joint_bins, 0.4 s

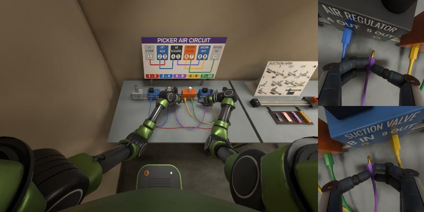R joints 28 23 81 51 -101 76, 628 -378 35, 32 8 -94, -13 -98 -13, 5, tips 0 -10 126, 12 13 132, -12 13 131. L joints -30 25 78 30 -62 117, 628 -137 35, 32 -8 -94, 12 -98 13, 6, tips 0 9 127, 12 -13 132, -12 -14 131. Torso joints 629. Base. Head 0 56. Camera 106 -2 773, 56 0 -83, 0 -100 0

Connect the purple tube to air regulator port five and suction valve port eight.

113 126 137 93 136 125 0 128 128 128 128 128 128 128 128 128 118 146 105 89 117 141 0 128 128 128 128 128 128 128 128 128 128 128 128 128 128 128
